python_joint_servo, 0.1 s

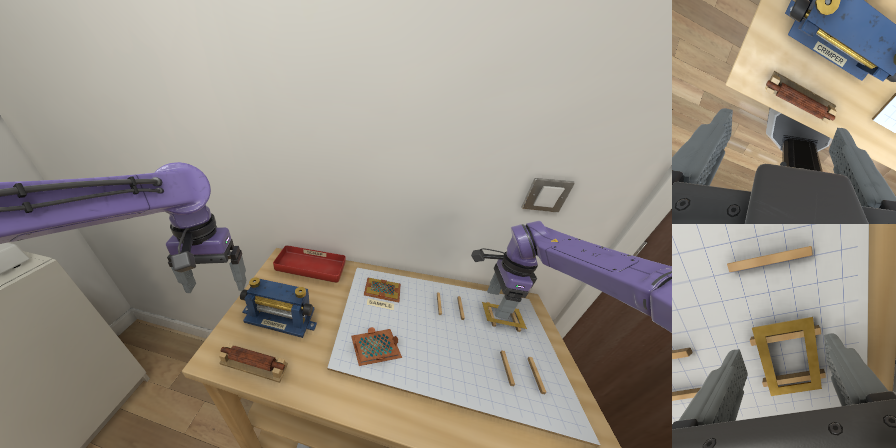R joints 119 55 41 69 89 88 -93, 565 -481 929, 0 0 -100, 95 -33 0, 73. L joints 151 27 30 93 -11 -89 55, 516 220 1095, 0 0 -100, 0 -100 0, 94. Torso joints 734. Base. Camera 139 -6 1471, 84 -5 -54, -6 -100 0
right.servo_j([2.081, 0.966, 0.710, 1.212, 1.552, 1.533, -1.628])
right.gripper.move(0.073)
left.servo_j([2.641, 0.465, 0.517, 1.627, -0.190, -1.549, 0.960])
left.gripper.move(0.094)
torso.move(0.734)
base.move(0.000, 0.000, 0.000)

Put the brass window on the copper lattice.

right.servo_j([2.056, 0.962, 0.716, 1.205, 1.559, 1.511, -1.621])
